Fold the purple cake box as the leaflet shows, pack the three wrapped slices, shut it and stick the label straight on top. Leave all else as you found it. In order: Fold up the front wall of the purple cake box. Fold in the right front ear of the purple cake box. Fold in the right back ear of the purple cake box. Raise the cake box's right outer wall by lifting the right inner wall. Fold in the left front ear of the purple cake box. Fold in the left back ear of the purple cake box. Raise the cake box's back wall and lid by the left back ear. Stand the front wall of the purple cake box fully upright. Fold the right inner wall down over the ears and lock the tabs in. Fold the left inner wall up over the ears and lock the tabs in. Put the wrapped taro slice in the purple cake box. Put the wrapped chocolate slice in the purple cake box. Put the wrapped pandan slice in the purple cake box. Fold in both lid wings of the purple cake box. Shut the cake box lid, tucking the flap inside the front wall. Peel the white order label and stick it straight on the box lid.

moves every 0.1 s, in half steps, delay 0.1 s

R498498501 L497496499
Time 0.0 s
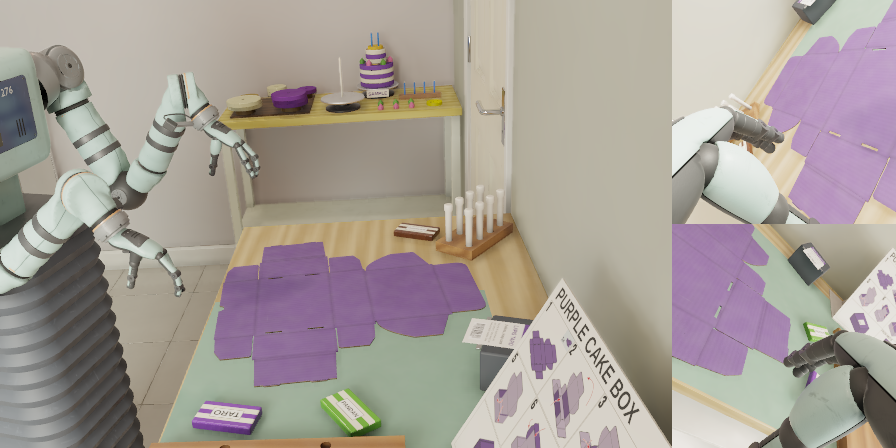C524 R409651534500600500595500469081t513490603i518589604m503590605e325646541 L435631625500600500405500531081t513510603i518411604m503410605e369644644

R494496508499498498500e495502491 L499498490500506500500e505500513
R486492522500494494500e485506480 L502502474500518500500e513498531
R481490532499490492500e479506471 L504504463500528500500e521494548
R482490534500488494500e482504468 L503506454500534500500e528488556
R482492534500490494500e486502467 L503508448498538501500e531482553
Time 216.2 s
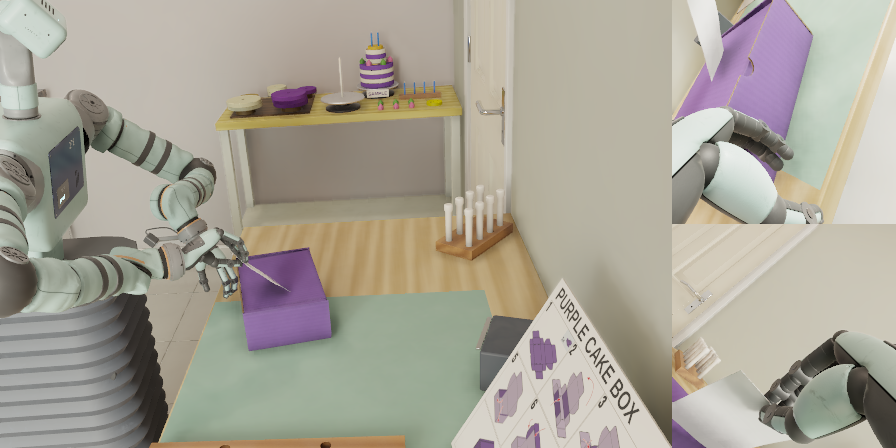C524 R446646546568564534557424529000t513531604i518541605m503542605e382606459 L426680583500600501416500554042t513488605i517433605m504433605e405646670

L473460503
Rt501507498 L476438504500504500500
L489420510500510500500
L511416519500514500500
L535426526500520500500
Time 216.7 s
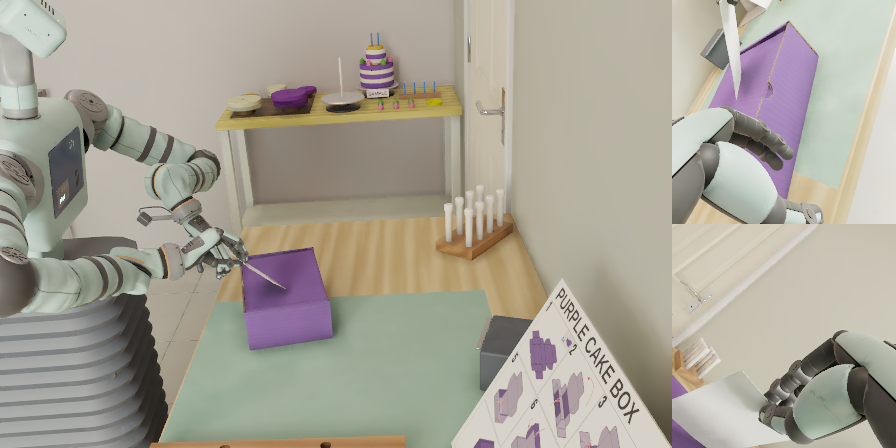C524 R446646546568564534557424529000t513531604i518540605m503541605e382606459 L423667585500600501419500558042t513488605i517433605m504433605e409641671

L562454531501526502500
L581478533499528503500
L590488534498528501500
L590492534499528498500
L587492531499528498500
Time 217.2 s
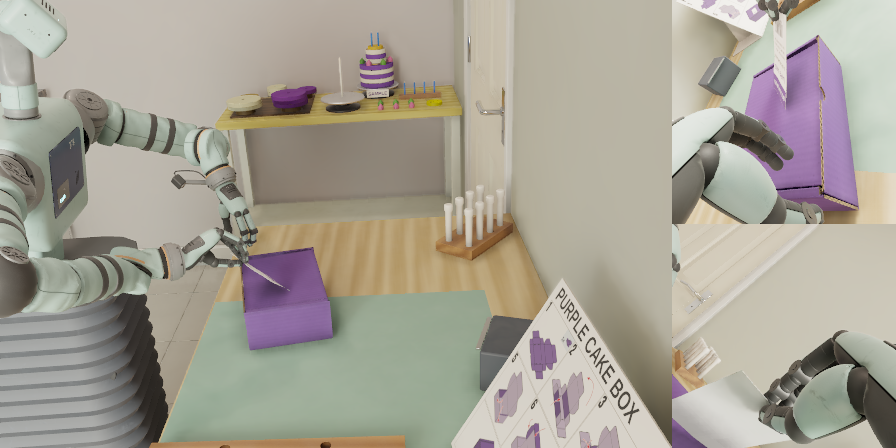C524 R446646546568564534557424530000t513531604i518540605m503541605e382606459 L441656593499600500435499576042t513488605i517433605m504433605e411630681

L578492528499526498500
L558494522499518498500
L537494515501512497500
L515496507
hold
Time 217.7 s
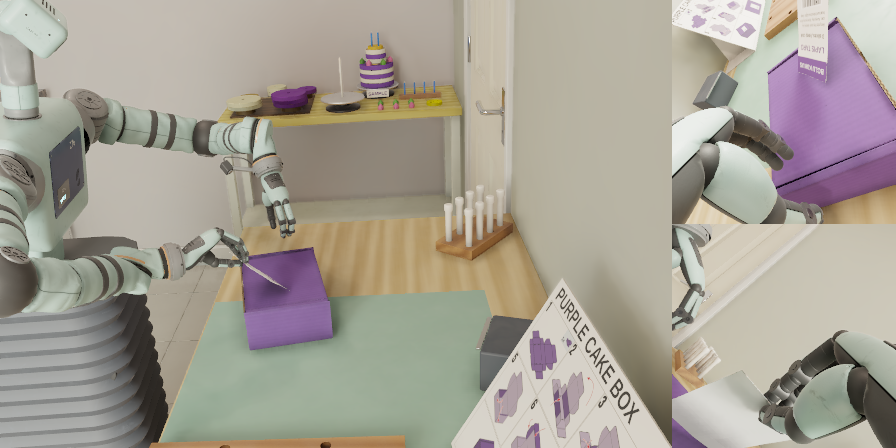C524 R446646546568565534557424530000t513531604i518540605m503541605e382606459 L460655600500600500451500587042t513488605i517433605m504433605e412627681

hold
hold
R499482503t502508498i499494498m501497499
R501466504t502511497i498492497m501496498 L497498499
R503464509499502498500t502512496 L499498498498498501500
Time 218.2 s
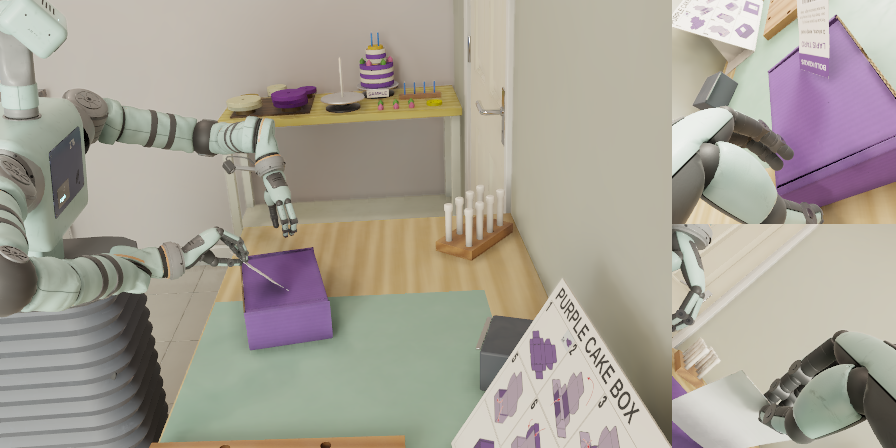C524 R446644546568565534557424529000t513531604i518540605m503541605e382605459 L460655600500600501452499588042t513488605i517433605m504433605e412627681

R507470519499508496500t502513496i499490496m500495498e502546506
R513484531496518495500t502513495i500491496e512606521 L500496500500498500500
R518498540494528494500e538624548
R521504548493532492500t501514495i496491496e557618571 L500498500
R522506552492532490500e558608588 L500498500500498500500
